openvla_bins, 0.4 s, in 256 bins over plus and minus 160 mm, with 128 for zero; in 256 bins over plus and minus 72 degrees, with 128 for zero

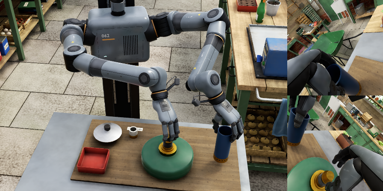R 97 139 1405, 1 80 60, 34 57 -75, 52, tips 17 13 123, 27 81 125, 6 81 124, -16 81 121. L 309 146 1389, 1 79 62, -80 -37 48, 51, tips 16 -12 124, 27 -80 125, 6 -80 125, -15 -73 121. Base. Camera 1143, -1 -79 -61

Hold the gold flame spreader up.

128 128 128 128 128 128 138 128 128 128 128 128 128 128 128 128 128 128 128 133 148 143 127 129 129 96 128 128 128 128 128 128 128 128 128 128 128 128 128 128 128
